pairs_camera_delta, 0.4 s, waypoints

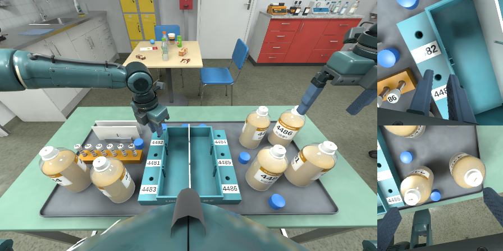R 328 -39 345, 0 71 71, 100 0 0, 110. L -113 18 520, 5 65 75, 82 40 -41, 19. Base. Head 0 45. Camera 530, 0 -71 -71

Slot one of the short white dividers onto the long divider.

R: position x=+0 y=+0 z=+0 | L: position x=-87 y=-30 z=+24 rotation rx=-1.7 ry=+19.5 rz=+22.7 | base forward=+0 left=+0 turn_left=+0.0
